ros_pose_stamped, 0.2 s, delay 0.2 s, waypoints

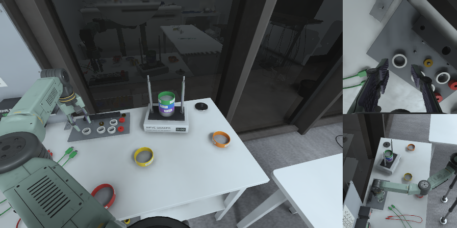R 829 305 835, 0 0 -100, 61 -79 0, 47. Base. Head -12 42. Camera 238 -17 1354, 73 -15 -67, -21 -98 0
pose: {position: {x: 0.8294, y: 0.3045, z: 0.8347}, orientation: {x: 0.946, y: 0.324, z: -0.001, w: 0.001}}
gripper: {position: 0.0470}
base: {forward: 0.0000, left: 0.0000, turn_left: 0.000}
head: {pan: -0.210, tilt: 0.732}

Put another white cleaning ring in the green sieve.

pose: {position: {x: 0.8300, y: 0.3052, z: 0.8262}, orientation: {x: 0.944, y: 0.330, z: -0.001, w: -0.002}}
base: {forward: 0.0000, left: 0.0003, turn_left: 0.000}
head: {pan: -0.204, tilt: 0.731}
